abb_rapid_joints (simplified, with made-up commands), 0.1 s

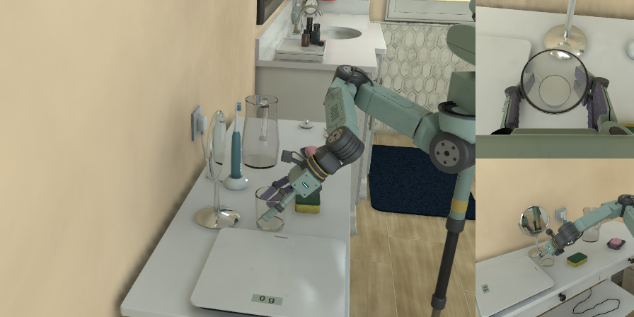R joints 59 105 -87 136 -123 83 95, 721 25 54, 69 -15 -71, -21 -98 0, 75. Torso joints 563. Camera 966 1207 705, -13 -91 -40, -99 13 1
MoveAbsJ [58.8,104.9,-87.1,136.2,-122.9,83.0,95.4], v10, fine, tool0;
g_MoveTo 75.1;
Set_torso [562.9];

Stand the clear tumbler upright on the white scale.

MoveAbsJ [59.1,105.9,-84.6,135.7,-120.3,83.5,94.2], v100, fine, tool0;
g_MoveTo 60.8;
